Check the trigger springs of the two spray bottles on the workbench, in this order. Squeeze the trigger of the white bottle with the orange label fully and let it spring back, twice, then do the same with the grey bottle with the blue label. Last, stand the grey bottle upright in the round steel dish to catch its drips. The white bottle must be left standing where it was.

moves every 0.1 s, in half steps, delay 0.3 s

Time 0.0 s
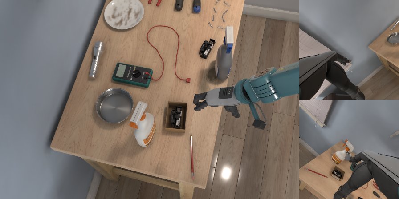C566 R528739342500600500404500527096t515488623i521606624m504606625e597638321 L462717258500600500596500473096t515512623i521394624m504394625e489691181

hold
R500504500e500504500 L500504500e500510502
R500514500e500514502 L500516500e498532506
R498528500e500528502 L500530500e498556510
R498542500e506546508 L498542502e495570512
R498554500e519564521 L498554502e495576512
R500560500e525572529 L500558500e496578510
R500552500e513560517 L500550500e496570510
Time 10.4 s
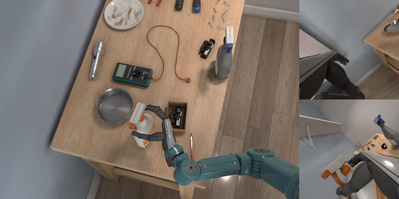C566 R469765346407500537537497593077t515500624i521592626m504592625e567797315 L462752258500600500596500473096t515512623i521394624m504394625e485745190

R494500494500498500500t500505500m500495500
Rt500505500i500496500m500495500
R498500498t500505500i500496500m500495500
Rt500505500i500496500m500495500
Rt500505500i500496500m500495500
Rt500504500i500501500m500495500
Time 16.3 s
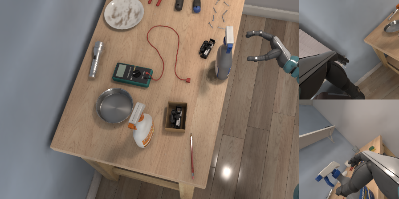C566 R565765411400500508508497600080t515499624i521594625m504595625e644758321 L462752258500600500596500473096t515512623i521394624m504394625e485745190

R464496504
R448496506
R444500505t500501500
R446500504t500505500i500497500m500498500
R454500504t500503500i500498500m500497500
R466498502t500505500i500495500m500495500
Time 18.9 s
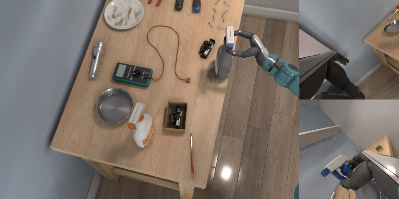C566 R547765414400499508508491599041t515521624i521578625m504575625e634766328 L462752258500600500596500473096t515512623i521394624m504394625e485745190

R500502498496500500500t500501500i500501500m500500501
R500500496494500500500t500499500m500501500
R500500496494500500500t500500499i499500500m500500499
R500498496494500500500t499503500i500499500m500499499
R500498496494500500500t499504500i500499500m500499499
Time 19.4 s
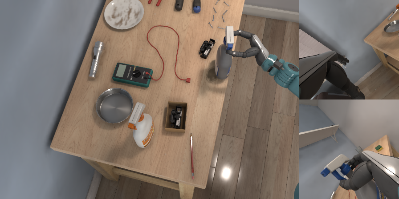C566 R547765414400500508508493599052t516514625i521582625m504579626e634765328 L462752258500600500596500473096t515512623i521394624m504394625e485745190

R500498496t499498500i500504500m500505500
R500498494t500491499i500511499m500511499
Rt500488499i499513499m500513499
Rt500491500i500509500m500509500
Rt500497500i500500501m500502500
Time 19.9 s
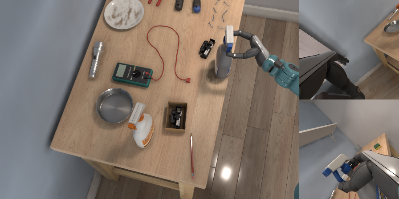C566 R547765413400500509509496600068t515507624i521591625m504588625e636763327 L462752258500600500596500473096t515512623i521394624m504394625e485745190

Ri500495500m500498500
Ri500495500
Rt500502500i500501500
R498500502498498500500t500506500i500497500m500495500
R498500506t500506500i500495500
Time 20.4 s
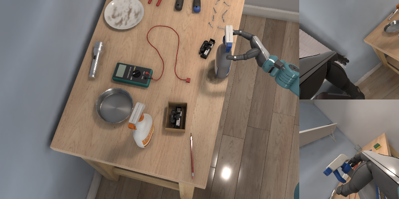C566 R547765413400500509509496600076t515501624i521592625m504592625e636763327 L462752258500600500596500473096t515512623i521394624m504394625e485745190

R498500506498498502500t500506500i500495500m500495500
Rt500506500i500495500m500495500
R500500502t500505500i500495500m500495500
Rt500505500i500495500m500495500
Rt500504500i500495500m500495500
Rt500499500i500501500m500495500
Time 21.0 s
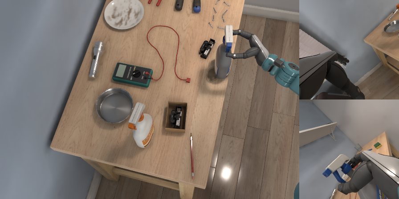C566 R547765413400499507507498600062t515509624i521587625m504585625e635762328 L462752258500600500596500473096t515512623i521394624m504394625e485745190

R500500502t500506500i500496500m500499500
R500502502t501516499i500490500m500496500
R500502502502500498500t502527496i500484499m500494499
R500502504504500498500t502528495i500484498m500492498
R500502504506500500500t502526495i499481497m500490498
R500502504506500500500t503522495i499480496m500488498
R500502504t503521495i499479496m500489498
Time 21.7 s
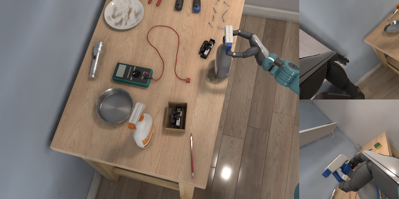C566 R547765414400500507507497600048t515518624i521582626m505580625e635762329 L462752258500600500596500473096t515512623i521394624m504394625e485745190

R500504504504500498500m500490498
R500504504504500500500t502523494i499481497
hold
hold
Ri500483497m500494499
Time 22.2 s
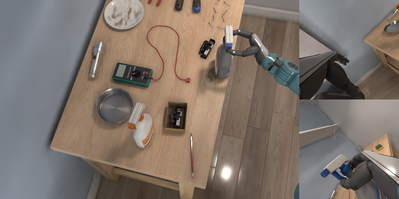C566 R547765415400500507507492599041t516520624i521577625m505574624e633765329 L462752258500600500596500473096t515512623i521394624m504394625e485745190

R502502500t500512498i500492499m500497500
R500502498496500500500t500500499i500501500m500501500
R500500498494500500500t500499500
R500500498494500500500t501500500i500501500m500501500
R500500498494500500500t500504500i499500500m500500499
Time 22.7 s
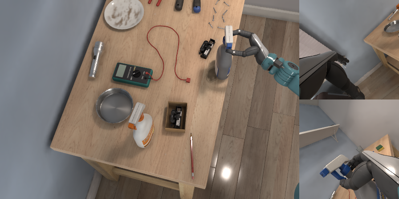C566 R547765415400499507507492599044t516518624i521578626m505575625e634765329 L462752258500600500596500473096t515512623i521394624m504394625e485745190

R500498498494500500500t499504500i500501500m500501500
R500498496t499498500i500507500m500507500
R498500496496500500500t498492500i500513500m499514500
R498500498t498490499i500514499m499516499
Rt499491499i500505499m500508499
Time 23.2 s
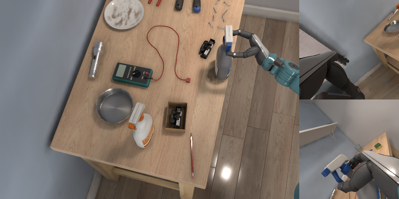C566 R547765414400500507507497600058t516509625i521584626m505581625e635762329 L462752258500600500596500473096t515512623i521394624m504394625e485745190

Rt500497500i500498500m500501500
Rt500501500i500496500
hold
Rm500499500
R500510500502500500500
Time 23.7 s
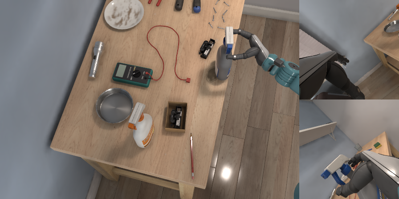C566 R547765413400500507507498600078t515500624i521593625m504593625e636762329 L462752258500600500596500473096t515512623i521394624m504394625e485745190

R502522500504500500500t500502500i500498500m500499500
R502526502506500500500t500508500i500492500m500493500
R502520502t500513500i500487500m500488500
R502512504t500513500i500487500m500488500
R502504504t500512500i500488500m500488500
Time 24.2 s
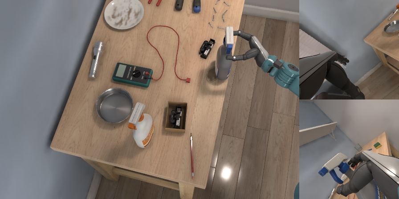C566 R547768414400500507507495600071t515504624i521589625m504591625e634765328 L462752258500600500596500473096t515512623i521394624m504394625e485745190

R500500504t500510500i500489500m500488500
R500500504t500508500i500495500m500494500
R500500504t500502500i500501500m500499500
R500500504t500502500m500502500e494508500
Ri500497500m500499500e494508500
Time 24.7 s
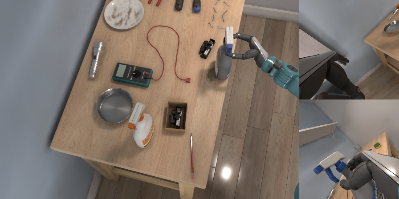C566 R547770415400500507507495600036t515521624i521572625m504573625e633766328 L462752258500600500596500473096t515512623i521394624m504394625e485745190

R500500504t501508499i500492499m500496499
R500498504t500499500i500499500m500499500
R500494504t500499500i499500500m500499500
Rt500505499i500496499m500499500
Rt501514497i500490498m500495499
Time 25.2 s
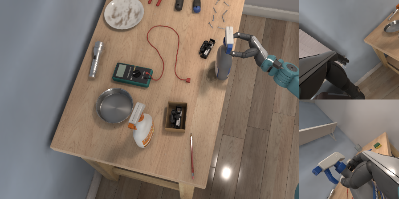C566 R547770416400500507507495600030t515526624i521570625m504572625e632766329 L462752258500600500596500473096t515512623i521394624m504394625e485745190

Rt500499500i500501500m500500501
Rt500496501i500503501m500496501
Rt500501500i500499500m500499500
Rt501511498i500492499m500497499
Rt502519495i500487497m500495498
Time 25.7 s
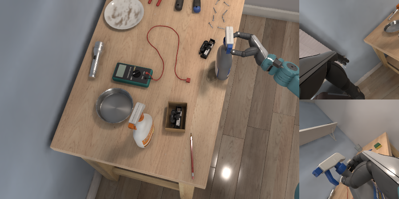C566 R547769416400500507507495600029t515526624i521570625m504570626e633766329 L462752258500600500596500473096t515512623i521394624m504394625e485745190

Rt501519495m500494498
Rt501519494i499487496m500493497
hold
Rm500493498
hold
hold
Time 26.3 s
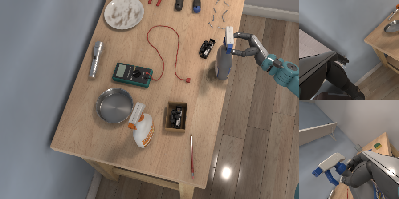C566 R547769416400500507507495600024t515529624i521567625m504568625e633766329 L462752258500600500596500473096t515512623i521394624m504394625e485745190

R500488500
R500472500
R496452500
R492436496502502502500
R474434493t506519495i500488497
R452444490502504500500
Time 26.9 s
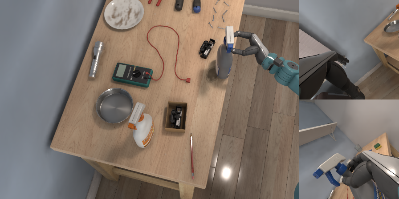C566 R547765416400500507507495600024t512529624i520567625m504568625e634763330 L462752258500600500596500473096t515512623i521394624m504394625e485745190

R427456487
R407466484
R395474481500498502500
R393482479
R393488477500496500500
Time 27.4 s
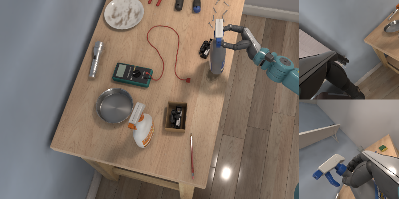C566 R533753414400500509509494599024t513529624i520567625m504568625e629760335 L462752258500600500596500473096t515512623i521394624m504394625e485745190

R393492475502494500500t506519494
R393494473502492500500
R393498469500488500500
R395500465500484500500
R398502461500482500500
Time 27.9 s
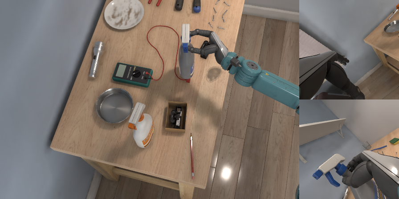C566 R505751408400500505505494600024t513529624i520567625m504568625e611765342 L462752258500600500596500473096t515512623i521394624m504394625e485745190

R400502455500480500500t507520494
R400502453500478500500
R400500451500476500500
R400498451500478500500
R400496451500480500500
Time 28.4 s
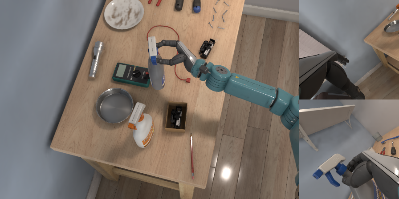C566 R478752397401500489489495599024t514529624i520567625m504568625e592764347 L462752258500600500596500473096t515512623i521394624m504394625e485745190

R400496451500480500500
R402494453500480500500
R408496456500482500500
R422498462500482502500
R437502471500482502500
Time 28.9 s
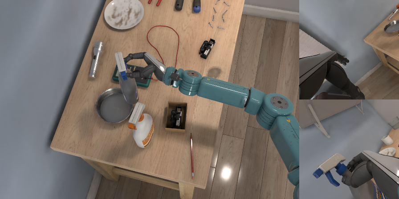C566 R452752385404500471471495596024t514529624i520567625m504568625e571759347 L462752258500600500596500473096t515512623i521394624m504394625e485745190

R461502484500486500500
R480500491500490500500
hold
R500498498
hold
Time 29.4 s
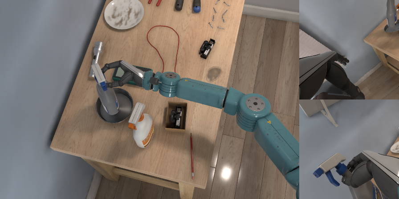C566 R438753378409500459459494591024t514529624i520567625m504568625e556752344 L462752258500600500596500473096t515512623i521394624m504394625e485745190

hold
R500494498
R500500498
R502508496498500502500
R502520496
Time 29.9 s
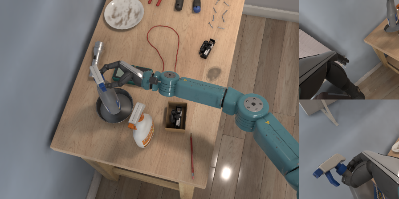C566 R438754378409500458458494591023t514529624i520567625m504568625e555752344 L462752258500600500596500473096t515512623i521394624m504394625e485745190

R502530496
R502534498500500502500
R502530498
R500522498
R500514500
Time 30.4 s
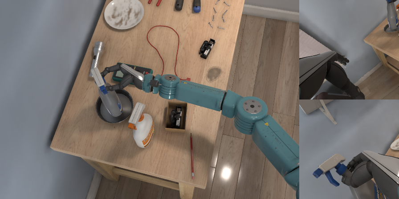C566 R438760378409499458458495591023t515529624i520567625m504568625e555756343 L462752258500600500596500473096t515512623i521394624m504394625e485745190

R500510500
R500504498
R502500498
hold
hold
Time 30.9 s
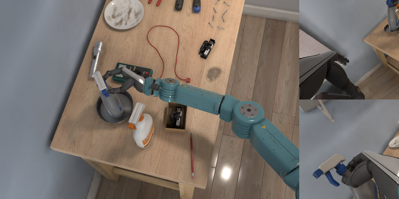C566 R438765378409498458458495591023t515529624i520567625m504568625e553758341 L462752258500600500596500473096t515512623i521394624m504394625e485745190

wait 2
R502500500t504515496i500491498m500496499
R502500502t502505499i500497500m500499500
R504500502t500499500i500501500m500501500
R504500502t500499500m500501500
R512500505t500498500i500502500m500502500
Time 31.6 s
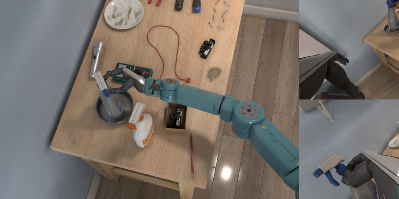C566 R438765378409498458458495591024t515528624i520567625m504568625e553758341 L462752258500600500596500473096t515512623i521394624m504394625e485745190

R520502509t500498500i500502500m500503500
R535502514t500493500i500506500m500506500
R551500516t500496500i500502500m500501500
R569494519t500492500i501506500m500505500e575506527
R581490520t500489500i501510500m500510500e585502526
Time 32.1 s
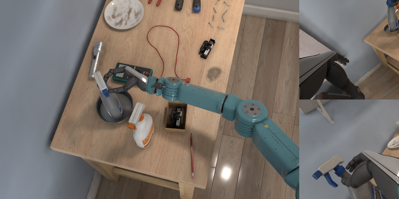C566 R443765380409498458458495591031t515525624i520571625m504572625e558759343 L462752258500600500596500473096t515512623i521394624m504394625e485745190

R577490514t501484500i501516500m500516500
R566488507t501486500i500513500
R546492500
R530492499t500496500
hold
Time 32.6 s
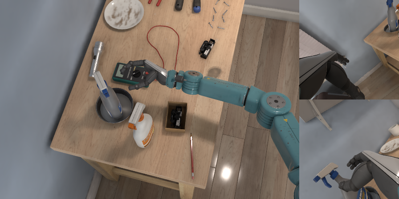C566 R461762384409498458459495591064t515508625i521587626m504587626e577759349 L462752258500600500596500473096t515512623i521394624m504394625e485745190

hold
R500500500
hold
hold
hold
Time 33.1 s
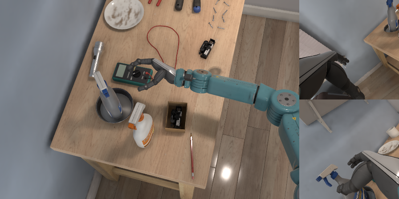C566 R465761384409498458458495591070t515504624i521589626m504589625e582758349 L462752258500600500596500473096t515512623i521394624m504394625e485745190

hold
hold
hold
hold
hold
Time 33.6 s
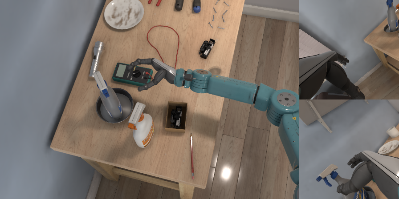C566 R465761384409498458458495591070t515504624i521589626m504589625e582758349 L462752258500600500596500473096t515512623i521394624m504394625e485745190

done
